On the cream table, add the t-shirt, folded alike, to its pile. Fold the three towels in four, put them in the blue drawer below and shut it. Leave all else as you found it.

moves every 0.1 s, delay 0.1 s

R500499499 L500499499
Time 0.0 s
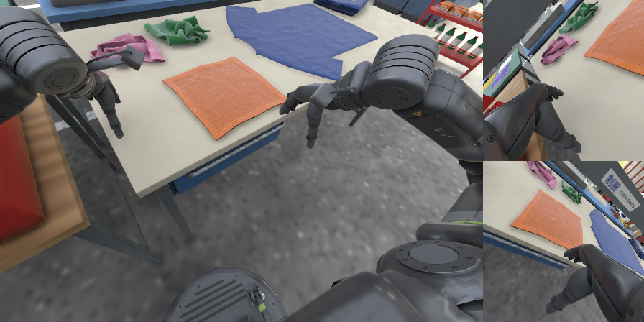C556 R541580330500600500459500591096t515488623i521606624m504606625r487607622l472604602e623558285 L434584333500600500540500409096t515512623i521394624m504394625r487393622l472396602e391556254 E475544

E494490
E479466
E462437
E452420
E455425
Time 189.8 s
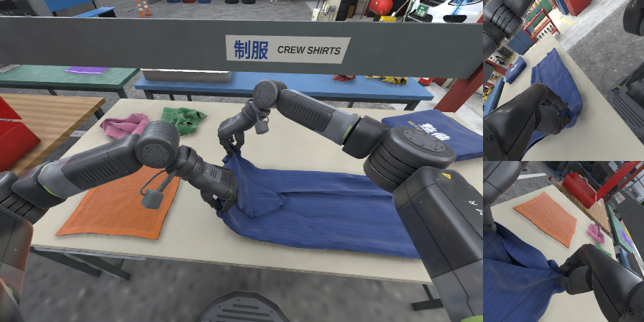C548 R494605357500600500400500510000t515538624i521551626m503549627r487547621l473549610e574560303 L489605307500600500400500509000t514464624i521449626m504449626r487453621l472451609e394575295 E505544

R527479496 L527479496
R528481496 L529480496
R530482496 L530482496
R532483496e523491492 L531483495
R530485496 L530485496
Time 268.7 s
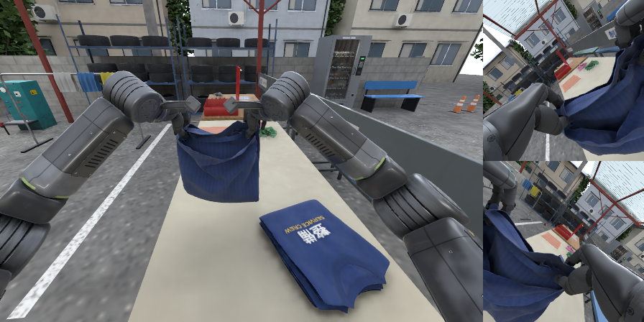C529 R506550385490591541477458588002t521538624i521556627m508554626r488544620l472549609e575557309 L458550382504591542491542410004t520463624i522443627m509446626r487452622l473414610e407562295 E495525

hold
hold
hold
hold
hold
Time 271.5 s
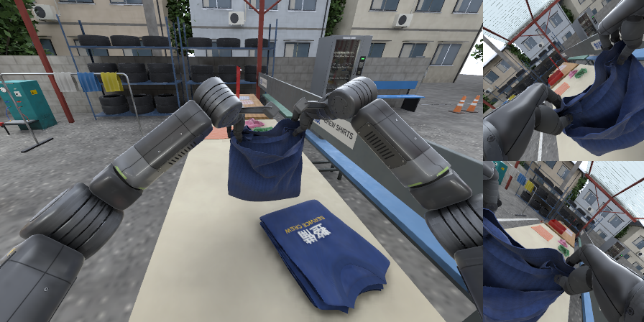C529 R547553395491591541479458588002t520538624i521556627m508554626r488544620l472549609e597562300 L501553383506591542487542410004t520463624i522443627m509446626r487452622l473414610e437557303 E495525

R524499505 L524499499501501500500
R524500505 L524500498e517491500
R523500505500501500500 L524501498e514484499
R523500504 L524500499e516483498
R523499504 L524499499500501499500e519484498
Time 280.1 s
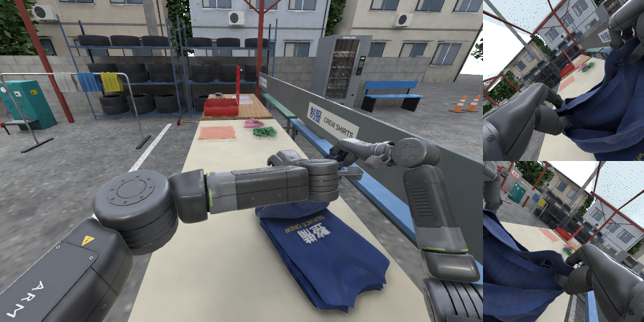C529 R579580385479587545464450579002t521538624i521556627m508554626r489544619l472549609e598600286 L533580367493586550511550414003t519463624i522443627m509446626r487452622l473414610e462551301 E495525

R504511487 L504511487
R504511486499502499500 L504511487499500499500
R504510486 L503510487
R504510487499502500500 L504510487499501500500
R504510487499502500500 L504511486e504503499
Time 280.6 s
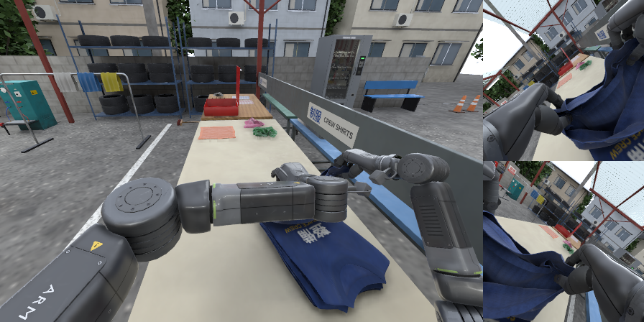C529 R581586379481587545466451580002t521538624i521556627m508554626r489544619l472549609e601606279 L536586361494587549511549414004t519463624i522443627m509446626r487452622l473414610e463555301 E495525

R504511486 L504511486
R504510486499501499500 L504510486499500500500
R504511486499502499500 L504511486
R504510487 L504510487499500499500
R503508489499501500500 L503508489
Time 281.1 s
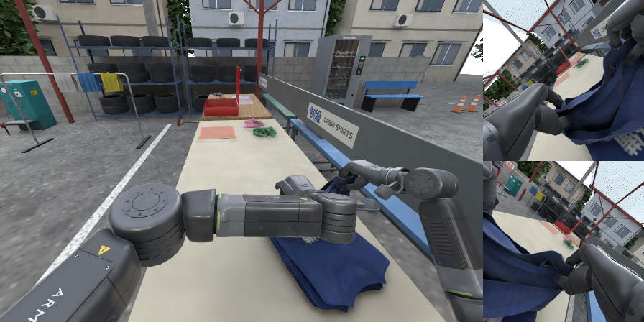C529 R584593372483588544468453582002t521538624i521556627m508554626r489544619l472549609e603610271 L539593354494588547510547413004t519463624i522444627m509446626r487452622l473414610e465557301 E495525

R502505492500501500500 L502506492e503509499
R500502495500501500500
R499500498
L499498499
hold
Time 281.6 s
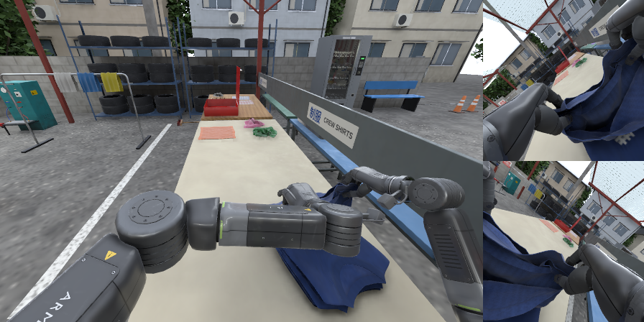C529 R585595370483588544469453583002t521538624i521556627m508554626r489544619l472549609e604612269 L540595352495588547511547412004t519463624i522444627m509446626r487452622l473414610e465560301 E495525

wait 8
L498499500
R498498501 L498499501 B498499500
R497498503 L497499503 B497498500
R497498504 L497498503 B495498500
R497498505 L496498505 B493498500
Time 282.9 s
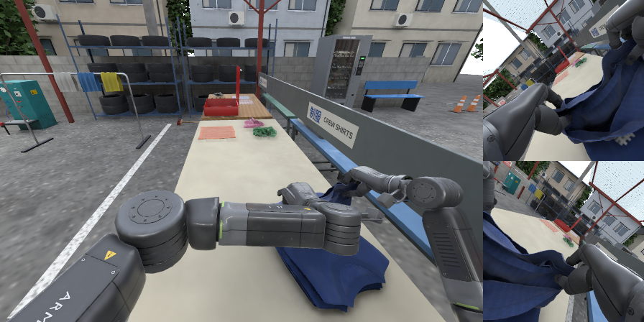C529 R584595371483588544469453583002t521538624i521556627m508554626r489544619l472549609e604611270 L539595353495588547511547412004t519463624i522444627m509446626r487452622l473414610e465560300 E495525

R495499507 L494498507 B491497500
R494498508 L493498508500501500500 B490496500
R494498509 L495499509 B489496500
R494499511 L494499511 B487496500
R493498512 L493499512 B486495500
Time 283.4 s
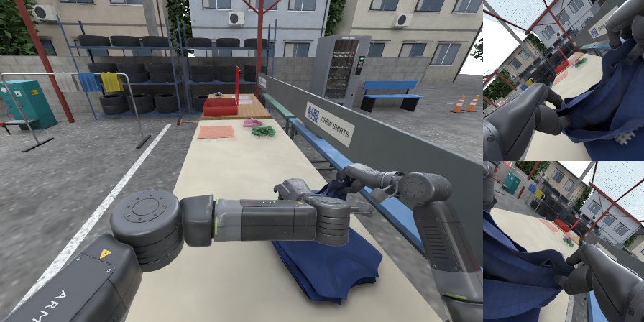C529 R582595376483588544469453583002t521538624i521556627m508554626r489544619l472549609e601610274 L537595357495588546510547412004t519463624i522444627m509446626r487452622l473414610e463560300 E495525

R492498512 L492498513 B486494500
R492498513 L492498513 B485494500
R492499514 L492499514 B485495500
R492498515 L491499515 B484495500
R491498514 L492498514 B485494500
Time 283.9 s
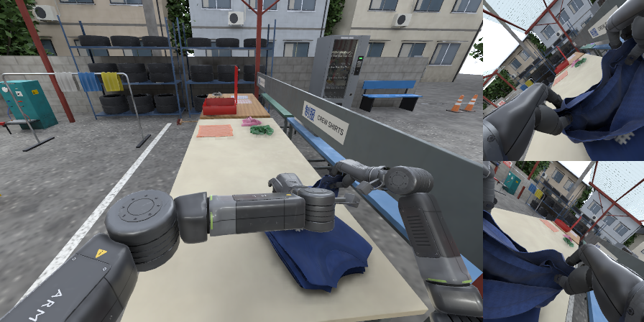C529 R578595383483588544469453583002t521538624i521556627m508554626r489544619l472549609e598608280 L533595365495588546510547412004t519463624i522444627m509446626r487452622l473414610e460560301 E495525

R492498513 L492498513e500497500 B485494500
R493498513 L493498513 B485495500
R493499513 L492498513 B485495500
R492498512 L492499512 B487495501
R493498510 L493498511 B488495501
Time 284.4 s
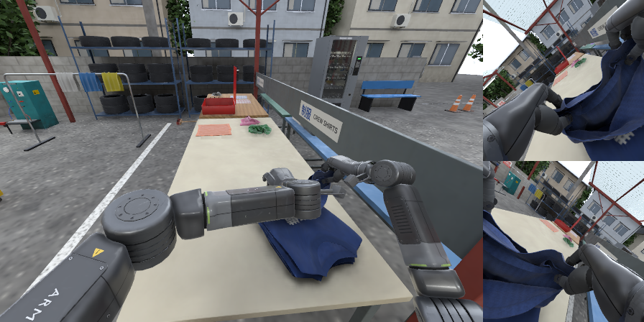C529 R575596391483588544469453583002t521538624i521556627m508554626r489544619l472549609e594605286 L530596373495588546510547412004t519463624i522444627m509446626r487452622l473414610e459560302 E495525

R494498510 L494499510 B489496500
R495499509 L495499508 B490496500
R496497507 L496498506 B491497500
R496499505 L496498506 B493498500
R497498503 L497498504 B495498500
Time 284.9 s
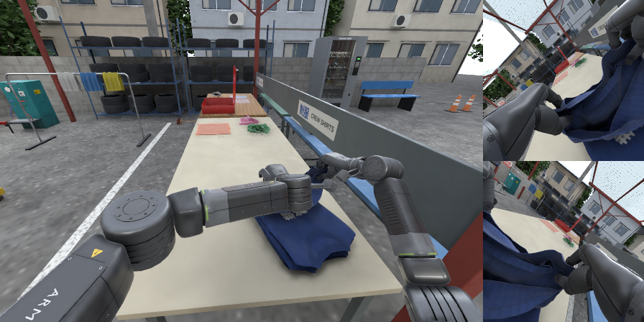C529 R573596396483588544469453583002t521538624i521556627m508554626r489544619l472549609e591603289 L528596378495588546510547412004t519463624i522444627m509446626r487452622l473414610e459561302 E495525

R497498503 L497498502 B497498500
L498499501
hold
hold
hold
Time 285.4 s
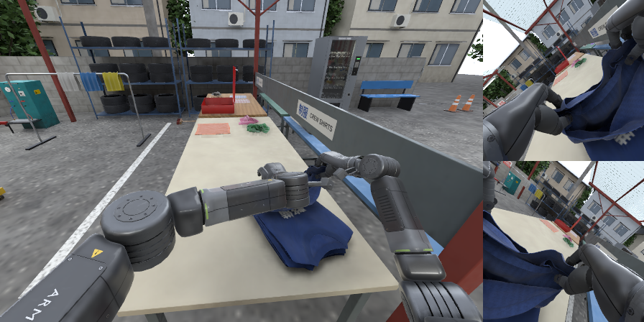C529 R572595397483588544469453583002t521538624i521556627m508554626r489544619l472549609e590603290 L527596379495588546510547412004t519463624i522444627m509446626r487452622l473414610e459561302 E495525

R499498498
hold
hold
hold
R500501496 L500501496
R501503493 L501504493
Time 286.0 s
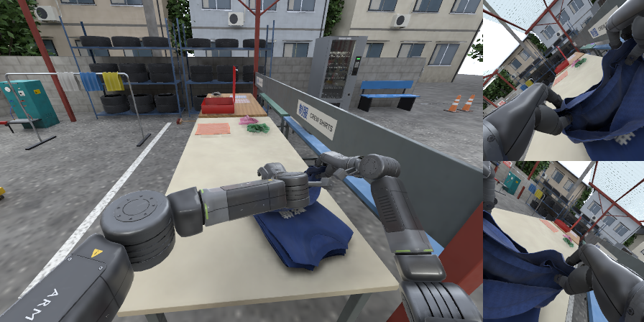C529 R572595397483588544469453583002t521538624i521556627m508554626r489544619l472549609e590603290 L527596379495588547510547412004t519463624i522444627m509446626r487452622l473414610e459561302 E495525

R503506490499501499500 L502507490499500500500
R504508489 L503509488
R504510487498501499500 L504510487498500499500
R504510487 L505511486
R504510487499501500500 L505510487498500500500
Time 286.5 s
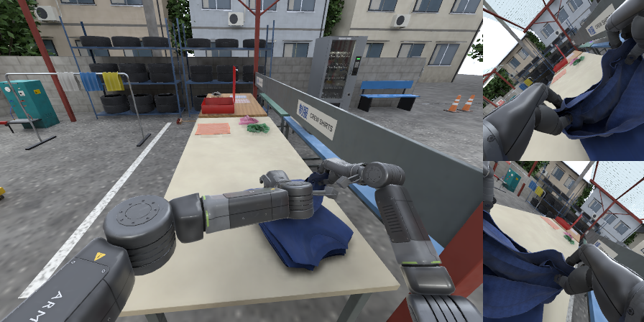C529 R575601392485589542470455584002t521538624i521556627m508554626r489544619l472549609e593607285 L530601373495589545510545411004t519463624i522444627m509446626r487452622l473414610e459564302 E495525

R504511487499501500500 L504510487
R505510486498501499500 L503510487499500500500
R504509487 L504510487499500499500e503515498
R504510487498501499500 L504510486498500499500e504516498
R504510487 L504511486
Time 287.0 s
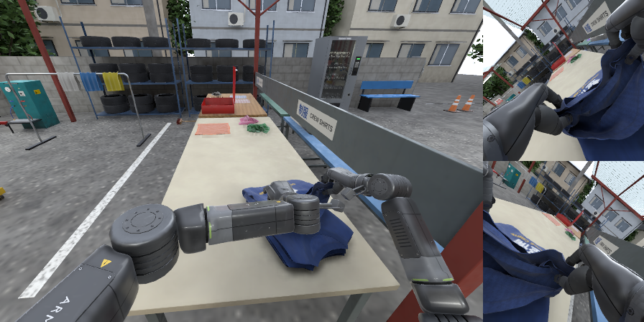C529 R577607385486591540471458586002t521538624i521556627m508554626r489544620l472549609e596611278 L532607367496591542510542410003t519463624i522444627m509446626r487452622l473414610e460570301 E495525

R504510486 L504510487499500500500
R504510486499500499500 L504510487498500500500
R505510487498501499500 L504509487
R505510487498501499500 L504510486498500500500
R504510487498500500500 L504510486
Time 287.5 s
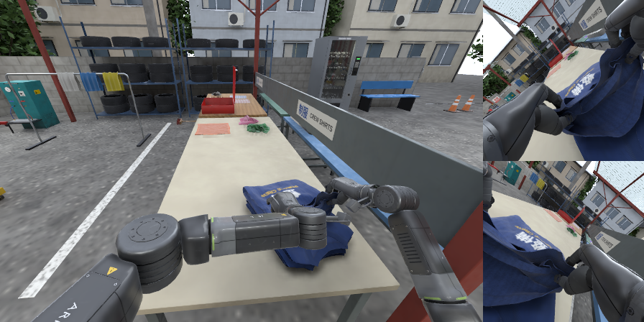C529 R580613379488592538471460587002t521538624i521556627m508554626r489544620l472549609e598614273 L534612361496592540510540409003t519463624i522444627m509446626r487452622l473414610e461573301 E495525

R504510486498500500500 L505510486498500499500
R504509487498500499500 L505510487
R504509487 L504510486498500500500
R505509487499500499500 L504509486e506515495
R505510486498500500500 L504510486498500500500
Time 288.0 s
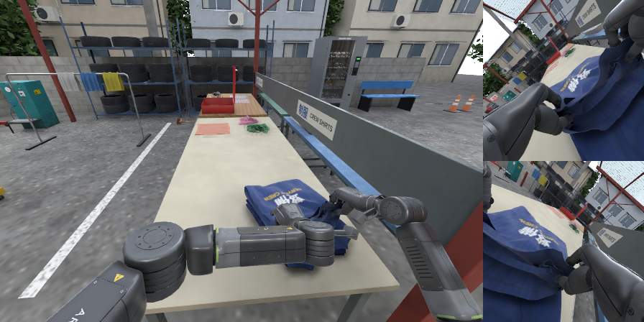C529 R582618373488593535471463588002t521538624i521556627m508554626r488544620l472549609e601616267 L537618355496593537510537408003t519463624i522444627m509446626r487452622l473414610e463576300 E495525

R504510486498500500500 L504510487
R504510487498500499500 L504509488499500499500
R503507490 L504508489499500499500
R502505492 L502506491
L501502495499500500500
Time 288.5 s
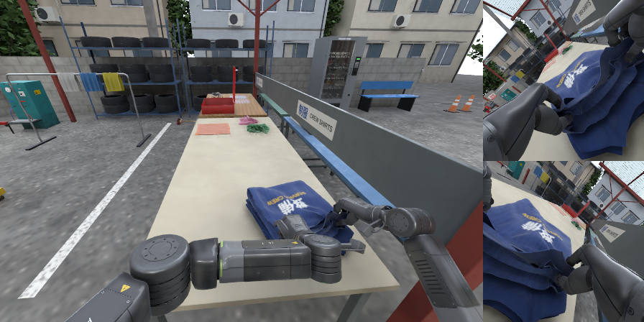C529 R585624367489594533470466589002t521538624i521556627m508553626r488544620l472549609e603619260 L540624349497594535510535407003t519463624i522444627m509446626r487452622l473414610e464583298 E495525

hold
hold
hold
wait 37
R500498497498500499500t501541476i497471486m497487493 L499498497498500500500t502460477i497528487
R501498495496500499500t498527487i498481492m496495496r499509502l498508502 L500498495496501500500t500473487i498516493m496506496r499494501
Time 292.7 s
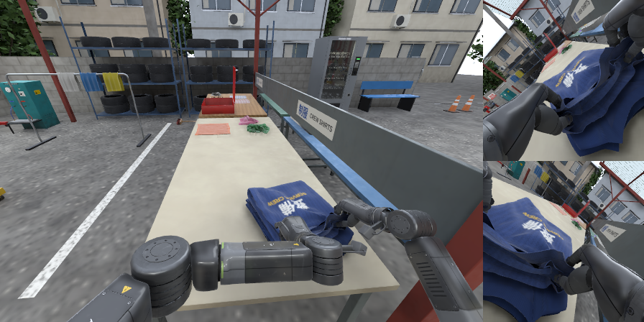C529 R585624366489594532470467589002t521538624i521556627m508554626r488544620l472549609e603618260 L540624348496594533510533406003t519463624i522444627m509446626r487452622l473414610e465583298 E495525

R502497492494500498500t495496499i500506499m496515501r498521503l497521503 L502498493494501499500t497502499i500490500m495487500r497476503l500499499
R502497491492500497500t494473501i501524499m497528500r498538502l501532501 L503498491492501499500t496524501i501479499m496474500r500469501l499498499
R503497490491500497500t496468501i504524499m499525500r500530500l502527499 L503497490491502499500t497530501i500475498m498473499r501469500
R503497490492500497500t498472500i502524497m500518499r501518499 L503497490491502499500t498528500i500477497m499480499r502484498l501501500
R503497489494500498500t500490499i500510498r501507499l501507498 L503498489493502499500t500511499i499489499m500492499r501493498
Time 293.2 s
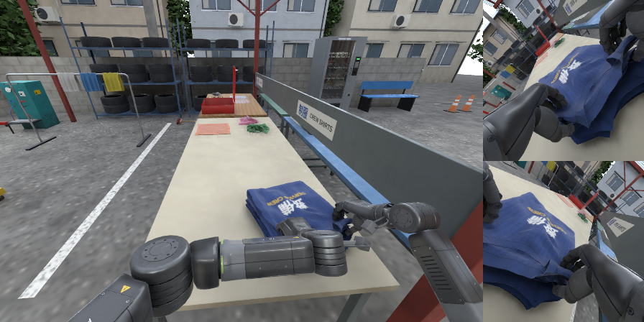C529 R587624362494598519469480593056t515510625i521581626m504581626r487581622l472583610e606614261 L541624344498598520508520402056t515489625i521418625m504418625r487417623l472412609e465582298 E495525

R504497488496500498500t500499500i500503500m500503500l501503499 L504498487495502499500t500502500i500498500m500498500l501501500
R505497486496500499500 L505497486497502500500t500498500
R505498485497500499500 L505497485497502500500
R505497485497500499500 L505498484497502500500t500499500e505498500
R505498485497500499500 L505498485497502500500e504497500
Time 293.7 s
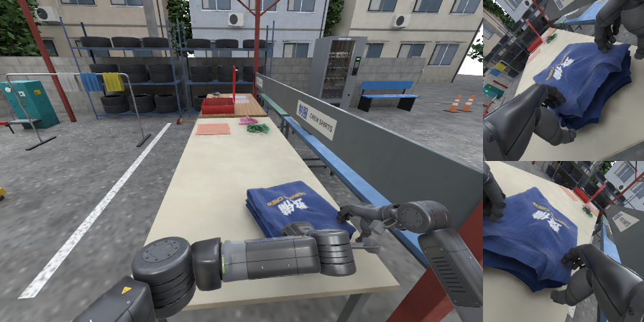C529 R590623355496599512469487594060t515509625i521584626m504584625r487584621l473586609e610613258 L544623337499599513505513401060t515491624i521416625m504416625r487416622l473414609e466583297 E495525

R504497486497500499500 L505497486497502500500e505496500
R504497487497500499500 L504497487497502499500e504494500
R503496489498500499500e502499496 L503497489497502499500e503492501
R502496492498500499500 L502496493498502500500e502492501
R501497494497500499500 L501496495498502500500e503494501
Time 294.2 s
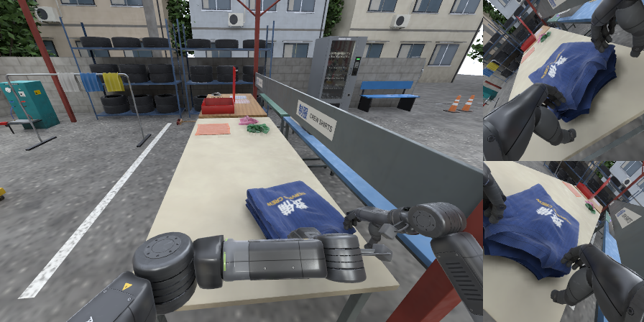C529 R592622349497600508468491594060t515509625i521584626m504584625r487584621l473586609e612612256 L546623331500600508501508400060t515490624i521416625m504416625r487416622l473414609e467580298 E495525

R501494497 L500495496498501500500
R500493497498501499500 L500493497498501500500
R500491498 L500491498498502500500e501490502
R499489498499501499500 L500489498e500485503
R499487498499501500500 L499488498499501500500e500485503
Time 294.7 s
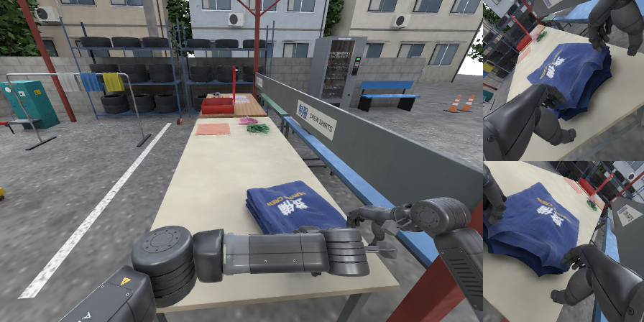C529 R592619348499600505470495595060t515509625i521584626m504584625r487584621l473586609e613610257 L547619330500600505498505400060t515490624i521416625m504416625r487416622l473414609e466575299 E495525

R499486498498501500500 L499486497498501500500e501486502
R500485498 L499485498498502500500e501485502
R500483498499500499500 L500483498e501481502
R499483498499501499500 L500483498499502500500e501482502
R499481499499501499500 L499482498e501481502
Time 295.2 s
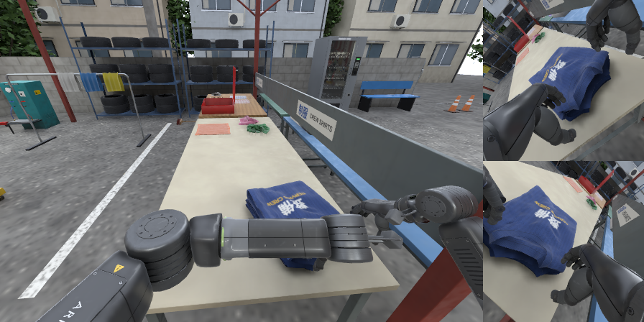C529 R593612347500600502471498596060t515509625i521584626m504584625r487584621l473586609e615606260 L547612329500600502496502400060t515490624i521416625m504416625r487416622l473414609e466567300 E495525

R499481499498501500500 L499481499498501500500e500479501
R499484499 L499484499498501500500e501483500
R499487499 L499487499
R499493498500500499500 L499494499
hold
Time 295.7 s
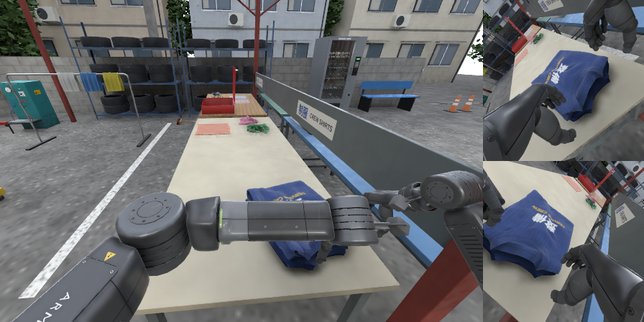C529 R593605347500600500472500596060t515509625i521584626m504584625r487584621l473586609e615602264 L547605329500600500494500400060t515490624i521416625m504416625r487416622l473414609e466560301 E495525

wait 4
R499499500
hold
hold
hold
R492497500500501500500 L488498501
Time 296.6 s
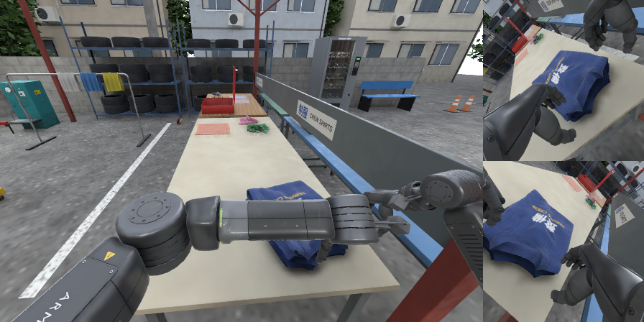C529 R593605347500600500472500596060t515509625i521584626m504584625r487584621l473586609e615602264 L547605329500600500494500400060t515490624i521416625m504416625r487416622l473414609e466560301 E495525

R485496502 L476497504
R475496504500502500500 L461497508500499500500
R470496505500503500500 L452497510500498500500
R467495506500503500500 L446497512500498500500e453499505
R467494506500503500500 L446496511500498500500e452497502
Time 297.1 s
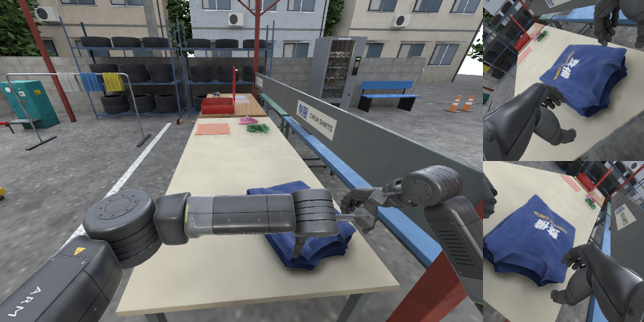C529 R581604350500600500475500597060t515509625i521584626m504584625r487584621l473586609e611603270 L528604334500600500496500400060t515490624i521416625m504416625r487416622l473414609e447561304 E495525

R468495506500503500500 L448496511500498500500e453498499
R468495505 L449497510499498500500e454500496
R467495505500502500500 L447497511499498500500e453500493
R467495506500503500500 L447496511500498500500e455500491
R467496506500503500500 L446496511500498500500e455500488
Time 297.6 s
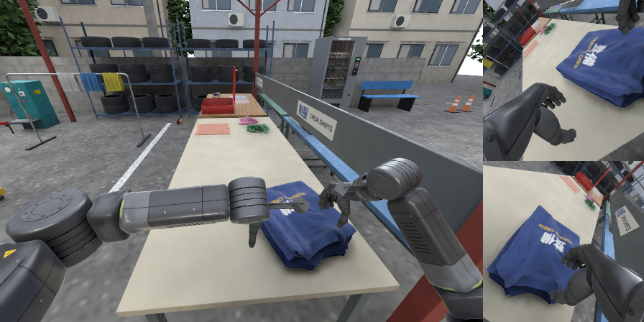C529 R566602353500600500479500598060t515509625i521584626m504584625r487584621l473586609e604604278 L504604339500600500499500400060t515490624i521416625m504416625r487416622l473414609e427561303 E495525

R467495506500503500500 L447496511500498500500e456500485
R467494506501503500500 L447496511500498500500e459499483
R467495506501503500500 L447498511500498500500
R468496505500503500500 L447497511500498500500
R468495506500503500500 L448496511500498500500
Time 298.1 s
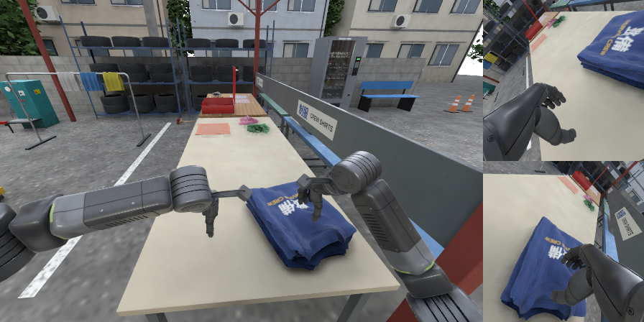C529 R548600357500600500486500599060t515509625i521584626m504584625r487584621l473586609e591603289 L474602346501600500503500400060t515490624i521416625m504416625r487416622l473414609e401561292 E495525

R467495506500503500500 L447496511500498501500
R467495506500503500500 L447497512500498501500e470498477
R468495505 L448497511500498500500e473497477
R469495505501502500500 L449496511500498500500e475499477
R475496504501503500500 L459497508500498500500e482501482
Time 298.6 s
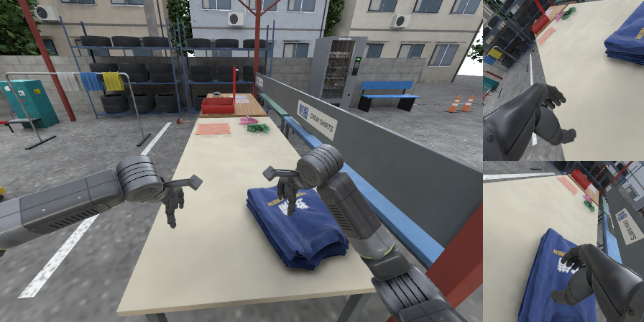C529 R533598360500600500490500599060t515509625i521584626m504584625r487584621l473586609e581601296 L450601352500600500506500400060t515490624i521416625m504416625r487416622l473414609e388561283 E495525

R482497503 L470498506e489500488
R491498502 L485498503
hold
hold
hold
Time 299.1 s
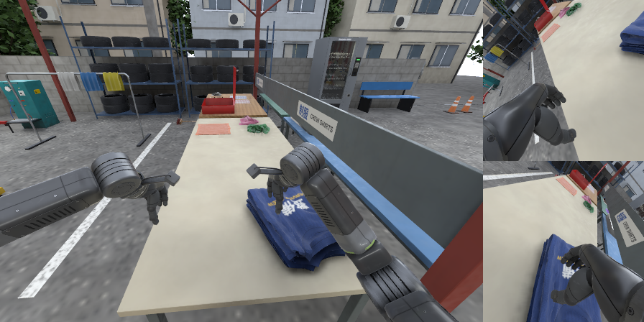C529 R527598362500600500492500600060t515509625i521584626m504584625r487584621l473586609e575600299 L439601355500600500508500400060t515490624i521416625m504416625r487416622l473414609e383561277 E495525

hold
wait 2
R502499498 L502499500
hold
R502499499
hold
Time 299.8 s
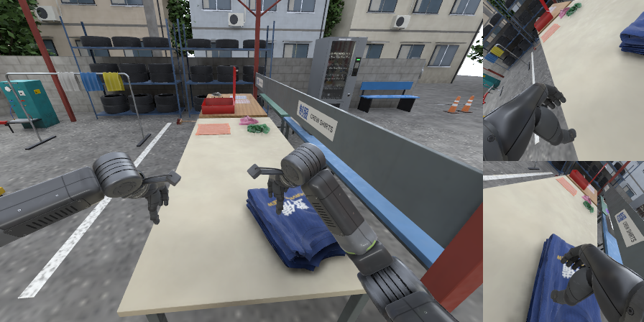C529 R527598362500600500492500600060t515509625i521584626m504584625r487584621l473586609e575600299 L440601355500600500507500400060t515490624i521416625m504416625r487416622l473414609e383561277 E495525

hold
hold
B500503500
B499511500
B498523500
B497535500
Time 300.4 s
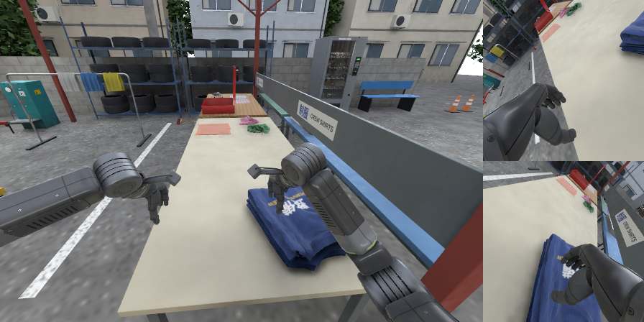C529 R527598362500600500492500600060t515509625i521584626m504584625r487584621l473586609e574600299 L439601355500600500508500400060t515490624i521416625m504416625r487416622l473414609e381561277 E495525

B496545500
B495553500
B495558500
B495560500
B495560500
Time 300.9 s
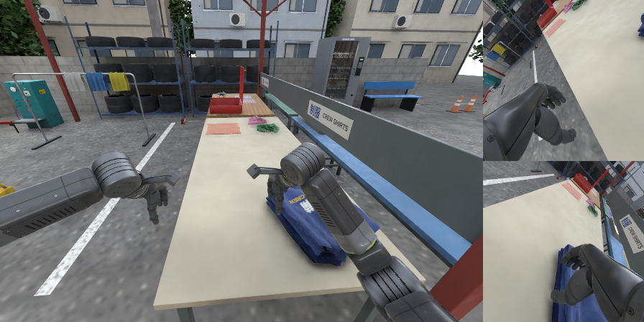C529 R527598362500600500492500600060t515509625i521584626m504584625r487584621l473586609e572600298 L440601355500600500508500400060t515490624i521416625m504416625r487416622l473414609e380561277 E495525

B495558500
B496552501
B496544501
B497535500
B498524499
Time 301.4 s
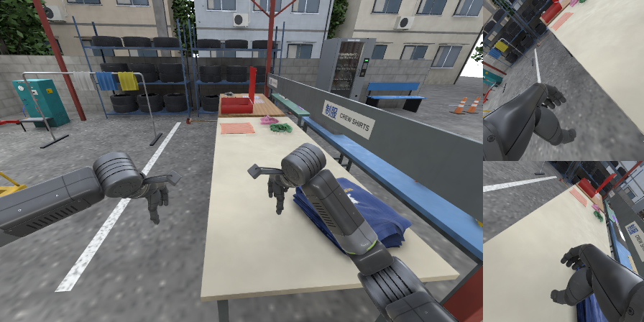C529 R528598362501600500492500600060t515509625i521584626m504584625r487584621l473586609e576600299 L440601355500600500508500400060t515490624i521416625m504416625r487416622l473414609e383561278 E495525

B499511500
B500504498
B500505493
B500511485
B500518478
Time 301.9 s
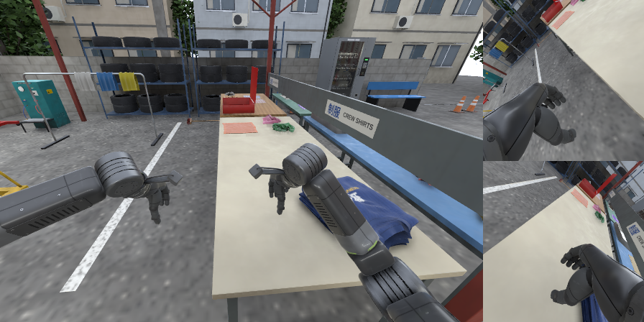C529 R527598362500600500492500600060t515509625i521584626m504584625r487584621l473586609e574600298 L440600355500600500507500400060t515490624i521416625m504416625r487416622l473414609e381561278 E495525

B500524472
B501529465
B501534458
B502538453
B502542447
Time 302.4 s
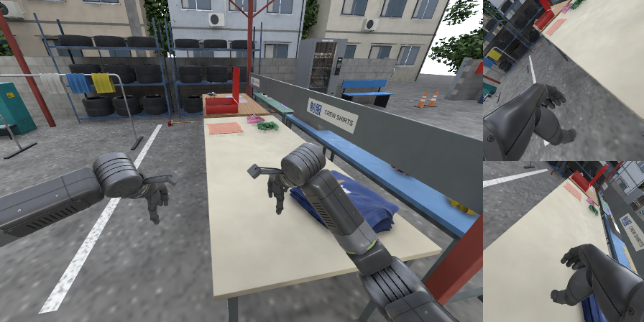C529 R527598362500600500492500600060t515509625i521584626m504584625r487584621l473586609e574600297 L440601355500600500508500400060t515490624i521416625m504416625r487416622l473414609e381561280 E495525

B503546441
B503551436
B503555432
B504559427
B505561424
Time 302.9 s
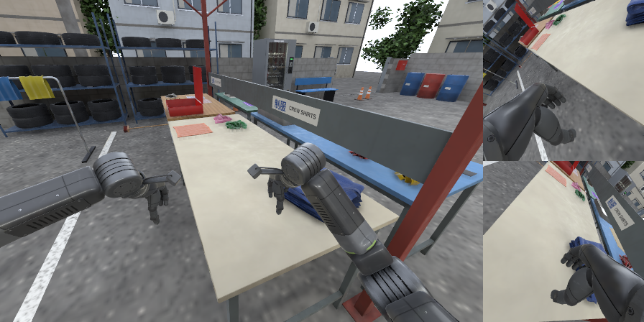C529 R527598362500600500492500600060t515509625i521584626m504584625r487584621l473586609e574600297 L440601355500600500508500400060t515490624i521416625m504416625r487416622l473414609e381561281 E495525

B505564420
B505565418
B505567415
B505567415
B505568415
